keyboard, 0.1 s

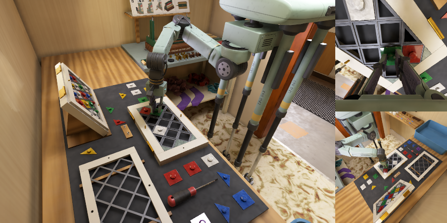R -40 556 739, 0 100 0, -94 0 34, 20. Base. Camera 622, 2 61 79, 100 -3 0

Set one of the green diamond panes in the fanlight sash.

> f1 x20
